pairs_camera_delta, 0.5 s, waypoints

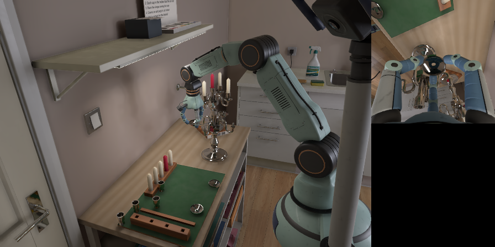R 42 -7 1280, 6 85 53, -30 -49 82, 46, tips 0 -30 147, 27 16 146, -27 16 146. Base. Camera 775, -4 -90 -43

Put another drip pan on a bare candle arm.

position x=+27 y=-68 z=+78 rotation rx=-5.6 ry=+0.5 rz=-0.4 grip=-15 thumb thumb_x=+0 thumb_y=+11 thumb_z=-4 index index_x=-12 index_y=-8 index_z=-4 middle middle_x=+14 middle_y=-8 middle_z=-5 | base forward=+0 left=+0 turn_left=+0.0
